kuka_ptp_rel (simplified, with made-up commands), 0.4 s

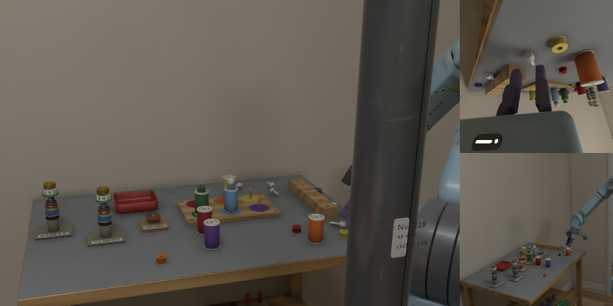R joints 51 50 40 107 -20 27 -70, 572 -133 843, 27 33 -90, -78 63 0, 21. Torso joints 495. Base. Camera -416 413 1297, 92 -27 -28, -28 -96 0

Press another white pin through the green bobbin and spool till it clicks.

PTP_REL {A1 -0.84, A2 2.53, A3 -1.53, A4 -0.14, A5 -0.38, A6 -2.72, A7 0.45}
